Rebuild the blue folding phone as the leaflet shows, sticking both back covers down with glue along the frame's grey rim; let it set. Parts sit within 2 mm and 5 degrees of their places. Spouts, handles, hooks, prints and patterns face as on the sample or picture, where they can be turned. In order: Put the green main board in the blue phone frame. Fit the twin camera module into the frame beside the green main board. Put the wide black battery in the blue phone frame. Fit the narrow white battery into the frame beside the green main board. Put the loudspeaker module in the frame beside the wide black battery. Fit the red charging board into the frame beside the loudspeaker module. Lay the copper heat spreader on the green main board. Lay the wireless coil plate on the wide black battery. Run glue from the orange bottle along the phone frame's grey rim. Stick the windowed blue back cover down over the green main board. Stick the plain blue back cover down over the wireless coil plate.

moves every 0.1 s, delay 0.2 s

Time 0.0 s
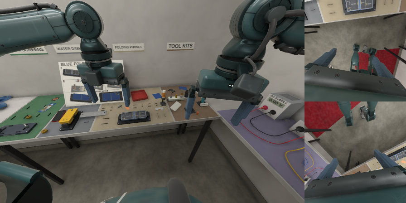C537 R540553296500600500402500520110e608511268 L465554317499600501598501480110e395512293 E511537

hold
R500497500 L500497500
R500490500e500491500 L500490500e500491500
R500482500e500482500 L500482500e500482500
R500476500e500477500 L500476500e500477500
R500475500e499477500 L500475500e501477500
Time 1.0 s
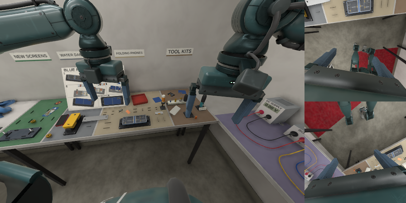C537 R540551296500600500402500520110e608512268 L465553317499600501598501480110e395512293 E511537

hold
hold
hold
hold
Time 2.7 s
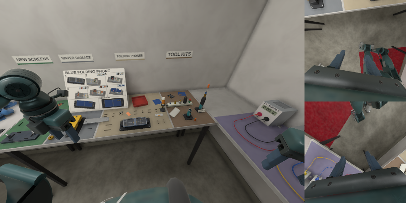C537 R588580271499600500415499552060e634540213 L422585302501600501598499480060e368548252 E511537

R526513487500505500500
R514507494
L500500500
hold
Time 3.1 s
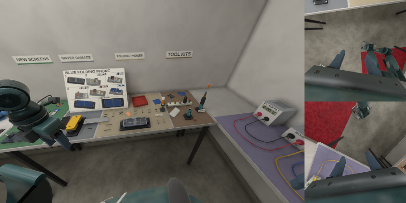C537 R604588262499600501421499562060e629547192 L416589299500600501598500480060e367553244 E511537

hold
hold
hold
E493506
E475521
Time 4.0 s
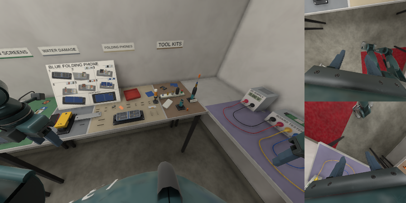C542 R600587273500600500415500553060e632545207 L409586291500600501600500491060e366551231 E505542

hold
hold
hold
hold
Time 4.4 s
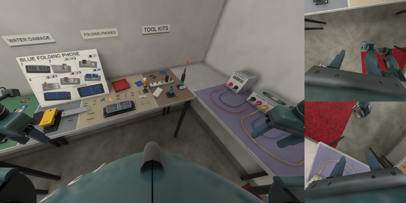C546 R596585283500600500411499545060e633543219 L403585283500600501600500499060e366549220 E500546

hold
B501501501
B504504504
R500500500 B510509509
B517515515
B523521520
B528526525
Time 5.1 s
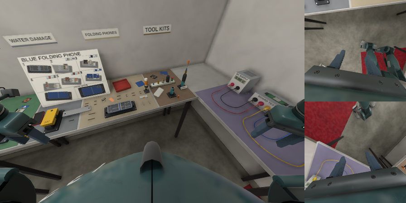C546 R596585283499600501411499545060e633543219 L403584284500600501600500499060e366549220 E500546

B532530530
B535533533
B537535535
B539537536
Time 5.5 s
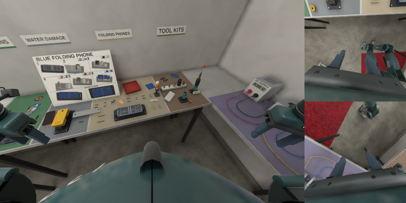C546 R596585283500600501411499545060e633543219 L403585283500600501600500499060e366549220 E500546

B540538537
B539537536
B537535535
B535532532
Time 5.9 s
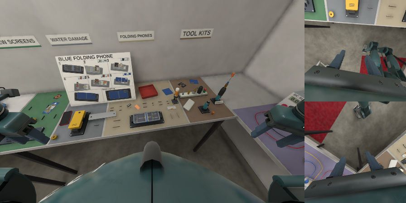C546 R596585283500600500411500545060e633543219 L403585283500600501600500499060e366549220 E500546

B531529529
B527525525
B522520520
R501500499500500500500 B516515515
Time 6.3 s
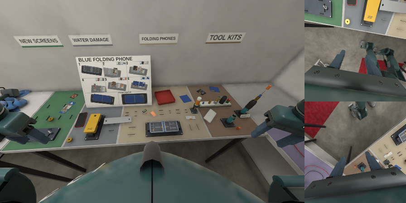C546 R596585283500600500411500545060e633543219 L403585283500600500600500499060e366549220 E500546

B509509509
hold
hold
hold
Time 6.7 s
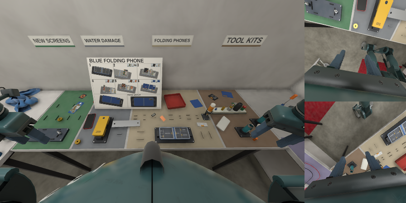C546 R596585282500600500411500545060e633543219 L403585283500600500600500499060e367549220 E500546

hold
hold
hold
hold
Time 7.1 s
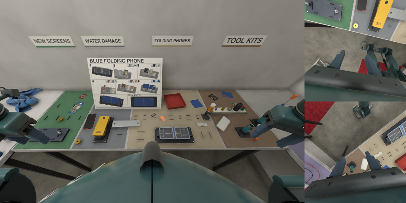C546 R596585283500600500411500545060e633543219 L403585283500600501600500499060e366549220 E500546

R501502501500508500488
R501503503500517500500
R502504504500525500500
R504505505500530500500
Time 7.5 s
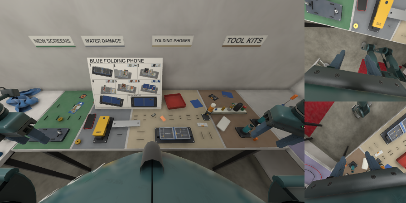C546 R596585283500600500415500552054e633543219 L403585283500600501600500499060e366549220 E500546

R504506506500534500500
R504506507500537500500
R504506507500537500500
R504506507500536500500e500502504
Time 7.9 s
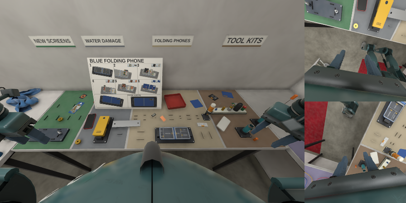C546 R598588285500600500447500585048e633542220 L403585283500600501600500499060e366549220 E500546

R504506507500537500500
R504506507500537500500
R504507506500537500500
R504507505500537500500
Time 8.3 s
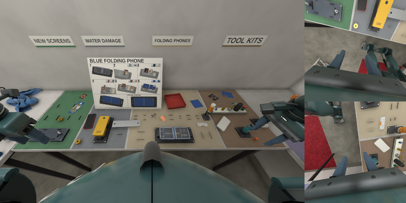C546 R599590288500600500500500600048e634542222 L403585283500600501600500499060e366549220 E500546

R504506506500537500500
R504506507500537500500
R503506507500537500500
R503507506500536500500
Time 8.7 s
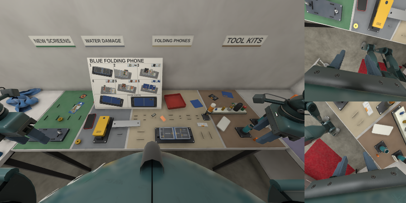C546 R601593291500600500552500585048e634541223 L403585283500600501600500499060e366549220 E500546

R504506506500536500500
R504506506500537500500
R504505506500535500500
R503505506500532500500e499502503
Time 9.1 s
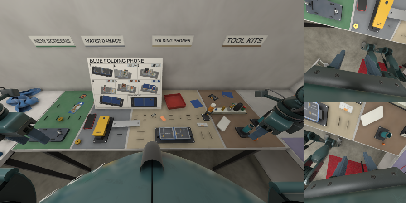C546 R603596294500600500589500546048e634540226 L403585283500600501600500499060e366549220 E500546

R502504505501525500500e499502502
R502503503500518500500e500501500
R501501501500509500500
hold
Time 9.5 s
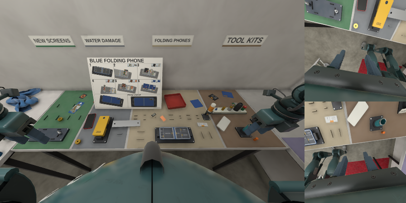C546 R604598296500600500600500505048e634540227 L403584283500600501600500499060e366549220 E500546

R500500500500500500500
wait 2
B504496500
B510490500
B518483501
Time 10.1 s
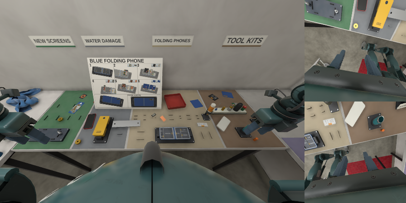C546 R604598296500600500600500500048e634540227 L403585283500600501600500499060e366549220 E500546

B524477501
B530472502
B534469502
B537467502
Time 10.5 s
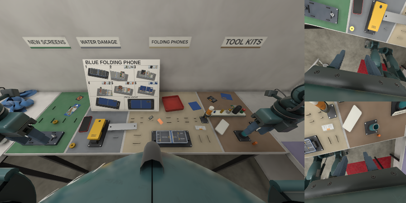C546 R604598296500600500600500500048e634540227 L403585283500600501600500499060e367549220 E500546

B537466501
B536466501
B533468502
B530472502
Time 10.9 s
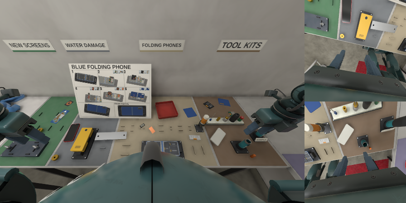C546 R604598296500600500600500500048e634540227 L403585283500600501600500499060e366549220 E500546

B525477501
B518483500
B511490500
hold
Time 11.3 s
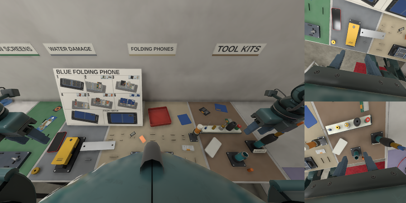C546 R604598296500600500600500500048e634540227 L403585283500600500600500499060e366549220 E500546

hold
hold
hold
hold
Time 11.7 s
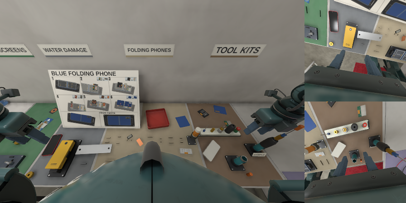C546 R604598296500600500600500500048e634540227 L403585283500600500600500499060e366549220 E500546

R504505510498500500500
R508510521496500500500
R513516533493500500500
R516520541492500500500
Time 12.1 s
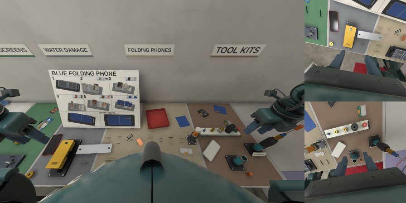C546 R605599298500600499600500500048e634540229 L403585283500600501600500499060e366549220 E500546

R518522546491500500500
R519522548491501499500
R519522548491501499500
R518522546491500499500e472506559
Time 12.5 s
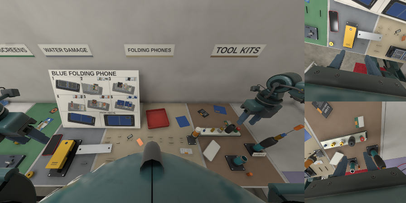C546 R612607314499599487600501500048e632539250 L403585283500600501600500499060e366549220 E500546

R516522540492500500500e468509554
R515521535494500499500
R512521525496500499500
R506522511
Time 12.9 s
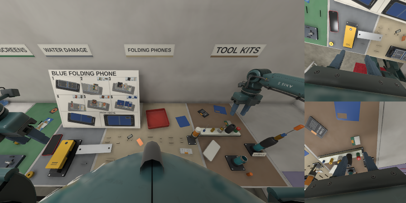C546 R619616333499596473600501499048e621542276 L403585283500600501600500499060e366549220 E500546

R503518501499500500500
R502509499
R500502500
hold
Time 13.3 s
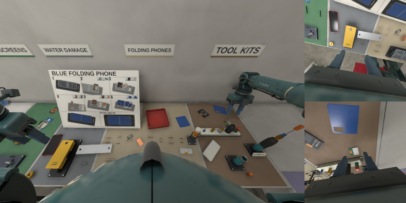C546 R623625339499595469600500499048e612548286 L403585283500600501600500499060e366549220 E500546

hold
R499505494504501499500
R497511488507501499500
R497515484509502499500
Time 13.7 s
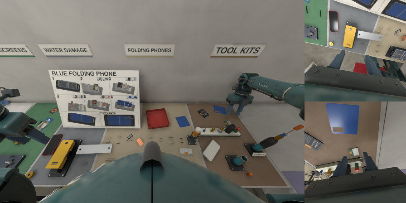C546 R623625339499595469600500499048e612549286 L403585283500600501600500499060e366549220 E500546

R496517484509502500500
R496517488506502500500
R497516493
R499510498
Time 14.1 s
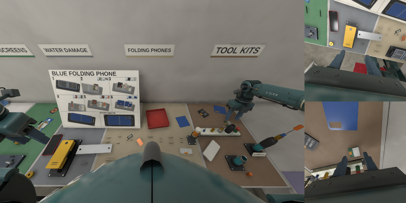C546 R621631333500598480600499496048e621548275 L403585283500600501600500499060e366549220 E500546

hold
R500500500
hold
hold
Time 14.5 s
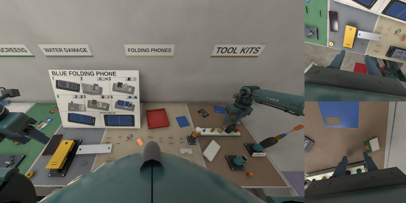C546 R621636331500598482600499495048e621549274 L403585283500600500600500499060e366549220 E500546

hold
R500487502
R500475504
R500471505
R500474504
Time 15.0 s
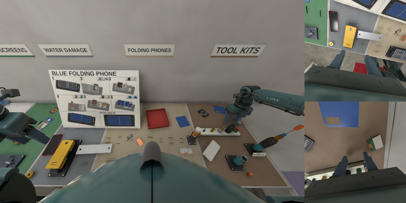C546 R620634331500598482600499495048e622548273 L403585283500600500600500499060e366549220 E500546

R500484502
hold
hold
hold
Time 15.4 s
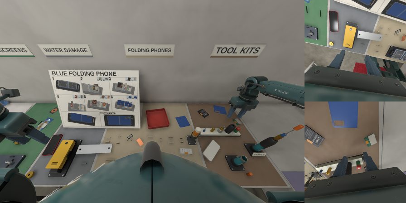C546 R621623333500598483600499495048e623545272 L403585283500600501600500499060e366549220 E500546

Re499495503
R500500501e498489504
Re497486506
Re497485505
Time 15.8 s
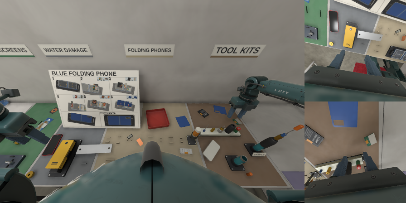C546 R621624333500598482600499495048e623544272 L403585283500600501600500499060e366549220 E500546

Re496484505
Re496483506
Re494481507
R501500499e490472513 Le500500501
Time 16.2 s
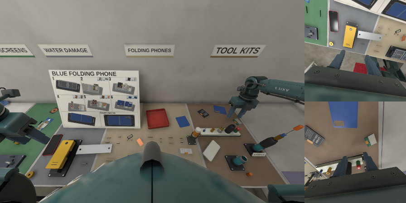C546 R620624333500598483600499495048e622540274 L403585283500600501600500499060e366549220 E500546

Re486466517
Re487472515
hold
hold
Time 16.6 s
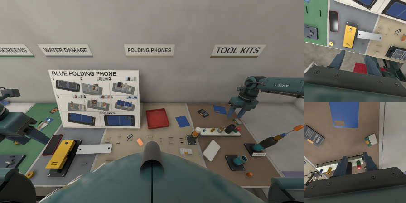C546 R620623333500598483600499496048e619532278 L403585283500600500600500499060e366549220 E500546

hold
Re498497502
hold
hold
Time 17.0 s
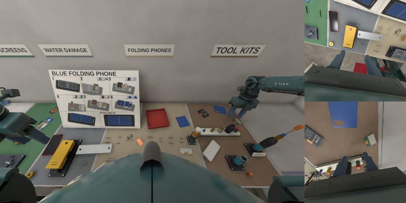C546 R621624333500598482600499495048e617530279 L403585283500600501600500499060e366549220 E500546

R509497501503495500500e507502491
R520495503507490500500e514506483
R530500505510486501500e517513479
R534509506512483501500e516518479
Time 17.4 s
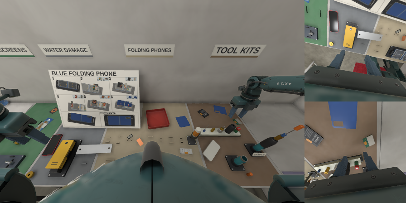C546 R623623333501599485600499500048e618529279 L403585283500600500600500499060e366549220 E500546

R528521505509486501500e510523487
R517529503505491500500e503526496 Le500500500
R507528502503495500500e499521502
R502521501e499517502
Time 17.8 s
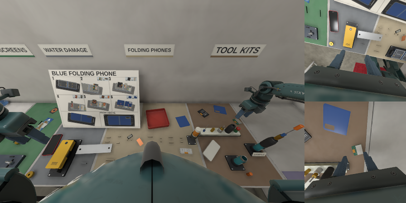C546 R635628336501600499598499521048e624536271 L403585283500600501600500499060e366549220 E500546

R500510500
hold
hold
R500500500
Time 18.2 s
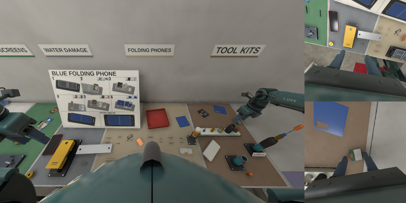C546 R636636336501600501597499524048e624544271 L403585283500600500600500499060e366549220 E500546

hold
R501500500
R502500500
R501502500
R500503500
R500504500
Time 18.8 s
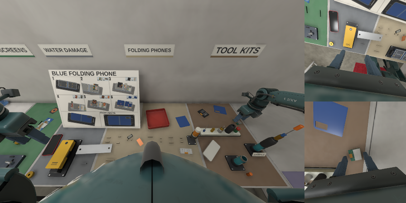C546 R637636336501600501597499524048e624544271 L403585283500600501600500499060e366549220 E500546

R500504500
R500503500
R500503500
R500503500
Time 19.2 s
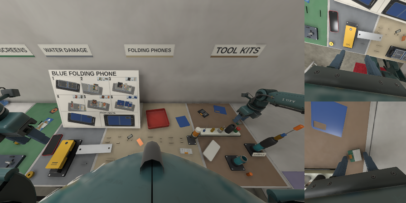C546 R637637336501600501597499524048e623544272 L403585283500600501600500499060e366549220 E500546

R500504500
R500504500
R500503500
R500503500
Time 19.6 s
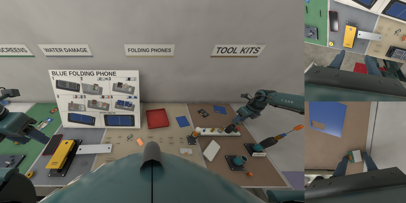C546 R637639336501600501597499524048e623545272 L403585283500600501600500499060e366549220 E500546

R500504500
R500500500
hold
hold
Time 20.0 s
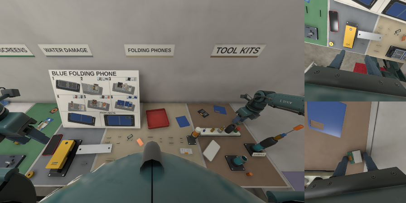C546 R637640336501600501597499524048e623546273 L403585283500600501600500499060e366549220 E500546

R500500500
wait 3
R500499500500500500482
hold
hold
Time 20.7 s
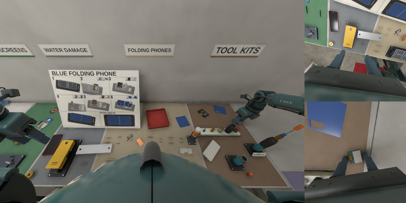C546 R637639336501600501597499524048e623546272 L403585283500600501600500499060e366549220 E500546

hold
hold
hold
R500487500
R499472500500500500490
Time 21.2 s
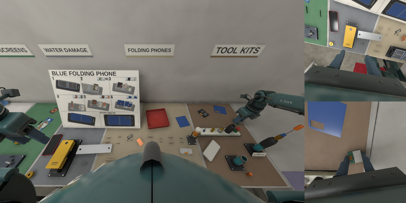C546 R637639336501600501597499524037e623545272 L403585283500600501600500499060e366549220 E500546

R499458499
R500460499499500500503
R500479499
hold
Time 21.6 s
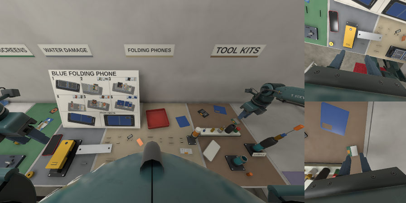C546 R637626335501600502597499524027e625541268 L403585283500600500600500499060e366549220 E500546

hold
R498510501500501500521
R495520501500503500500
R494526500500504500500
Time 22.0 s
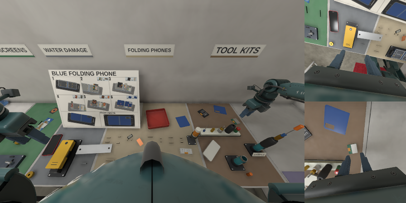C546 R637624335501600501597499524034e626539267 L403585283500600500600500499060e366549220 E500546

R495527500500504501500
R497523501
R498517501
R499509501
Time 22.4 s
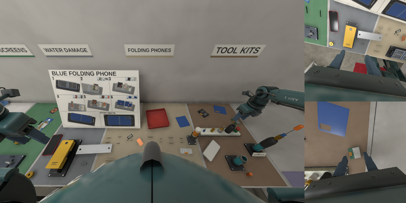C546 R635635335500600500598500518048e624543270 L403585283500600501600500499060e366549220 E500546

R500503500500501500500
hold
hold
hold
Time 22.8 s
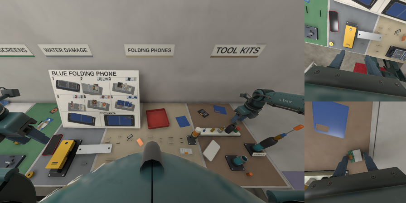C546 R634638336500600500598500518048e623545272 L403585283500600501600500499060e366549220 E500546

R500502500
R500503500
R500503500
R500503500
R500504500
